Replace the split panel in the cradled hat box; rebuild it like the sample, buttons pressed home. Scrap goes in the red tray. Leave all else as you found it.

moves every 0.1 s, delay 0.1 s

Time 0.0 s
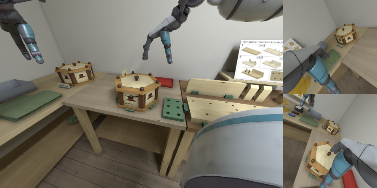C532 R517526373500600500421500562119t521486652i530630654m506630655e638486305 L385522355500600500579500439119t521513652i530370654m506370654e383500230 E448532

hold
R500499500 L500498500
R500495500e502503505 L500494500e501494499
R501489500e504502508 L501488500e502488499
R501484500e504498509 L501483500e503483498
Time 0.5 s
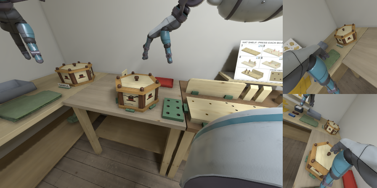C532 R517525374500600500422500562119t521486652i530630654m506630655e639489307 L384521355500600500579500439119t521513652i530370654m506370654e383500231 E448532

R501480499e503493508 L501480499e504480499
R500476499e502491508 L500476499e505478499
R500475499500500500500e502490508 L500475500e505477499
R500477500e502488507 L500476500e504477499
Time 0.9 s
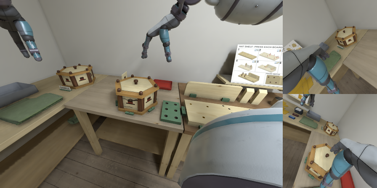C532 R516523375500600500422499562119t521486652i530630654m506630655e638493312 L383519356500600500579500439119t521513652i530370654m506370654e384499232 E448532

R500477501e501486506 L500477500500500501500e504477498
R500479501e501486505 L500479500e503479498
R500479500e501486505 L500479500e503479498
R500479499e502485505 L500477500501500500500e504477498
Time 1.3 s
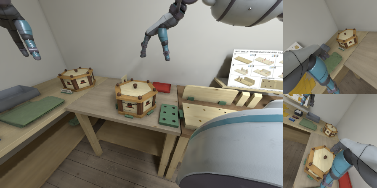C532 R514523376499600500421499562119t521486652i530630654m506630655e637496315 L381519358499600500579500439119t521513652i530370654m506370654e384498232 E448532

R500478499501500500500e502485504 L501476500e504476498
R500478500e502485504 L501478499e504478498
R500479500e501485504 L500479499e504479499
R500480500e501486504 L500480500e504479499
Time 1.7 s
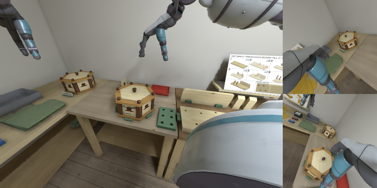C532 R512523377499600501422499562119t521486652i530630654m506630655e635499319 L380518359499600500579501439119t521513652i530370654m506370654e384498233 E448532

R500481500e502486504 L500480500e505479499
R500480500500500501500e502486504 L501480500e505478499
R500480499e502485504 L501480500e505478498
R501479499e502484505 L501478500e506477498
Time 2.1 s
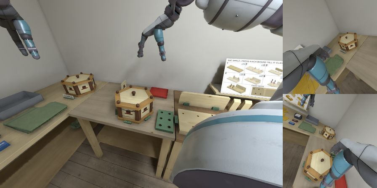C532 R510524379499600501421498562119t521486652i530630654m506630655e634502322 L378519361499600500579501439119t521513652i530370654m506370654e383498234 E448532

R501478500e502483506 L500477499e506475498
R500477500e501482506 L500476500e508473497
R500479500e501483506 L500479500e508475497
R500480500e501485506 L500480500e508477497
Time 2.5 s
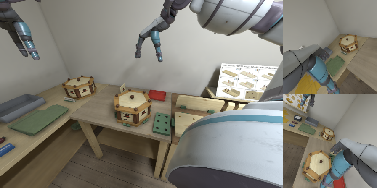C532 R506526382499600501421498562119t521486652i530630654m506630655e630506328 L374520364499600500579501439119t521513652i530370654m506370654e383498237 E448532

R500480500e501486507 L500480500e509478497
R500480500e501487508 L500480500e510478498
R500481500e501487508 L500482500e511478497
R499485500e500489510 L499486500e512480498
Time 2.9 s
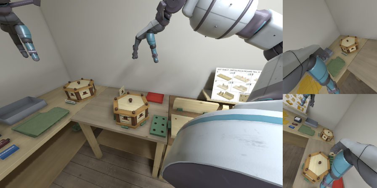C532 R501528386499600501422498562119t521486652i530630654m506630655e625511335 L369522368499600500579501439119t521513652i530370654m506370654e382499240 E448532

R498490501e500492511 L498493501e513483498
R498495502499500499500e498497510 L498499502500500500500e510490500
R498501502e496501507 L498506503499500499500
R498504502e497503503 L497509502
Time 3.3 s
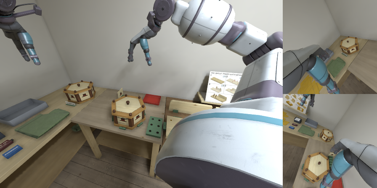C532 R495534391500600500422500562119t521486652i530630654m506630655e618517344 L362530373500600499579499439119t521513652i530370654m506370654e380504245 E448532

L498499501
hold
R502497497
L502498498
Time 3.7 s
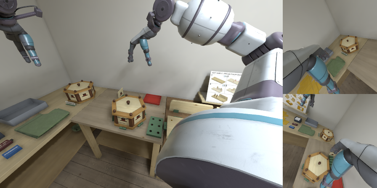C532 R495533391500600500421500562119t521486652i530630654m506630655e620517343 L363530372500600499579499439119t521513652i530370654m506370654e381503244 E448532

B501501496
B505502488
B509503479
B512504470
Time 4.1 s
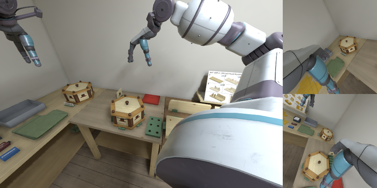C532 R495533391500600500421500562119t521486652i530630654m506630655e619517343 L363529372500600499579499439119t521513652i530370654m506370654e381503244 E448532

B515506461
B519507453
B522508445
B525509439
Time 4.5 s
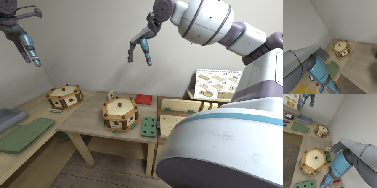C532 R495533391499600500421499562119t521486652i530630654m506630655e619517343 L363529372500600499579499439119t521513652i530370654m506370654e381503244 E448532

B528510433
B530511428
B531511423
B532511419
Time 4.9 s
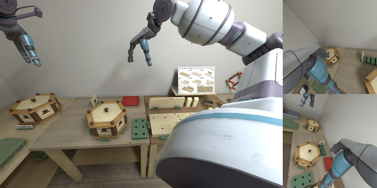C532 R495533391499600500421500562119t521486652i530630654m506630655e620517343 L363529372500600499579499439119t521513652i530370654m506370654e381503244 E448532

B534511417
B534511416
B534511416
B534511417
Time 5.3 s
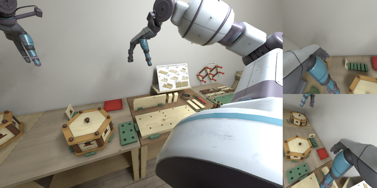C532 R495533391499600500421499562119t521486652i530630654m506630655e620517343 L363529372500600499579499439119t521513652i530370654m506370654e381503244 E448532

B533511419
B532511422
B530511425
B528510430
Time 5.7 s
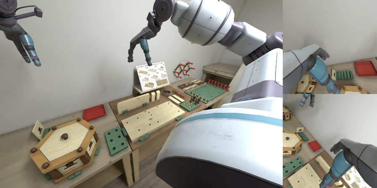C532 R495533391499600500421499562119t521486652i530630654m506630655e620517343 L363529372500600499579499439119t521513652i530370654m506370654e381503244 E448532

B526509436
B524508443
B521507450
B517506457
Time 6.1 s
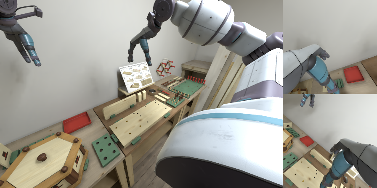C532 R495533391499600500421499562119t521486652i530630654m506630655e620517343 L363529372500600499579499439119t521513652i530370654m506370654e381503244 E448532

B513506465
B510504474
B506503484
hold
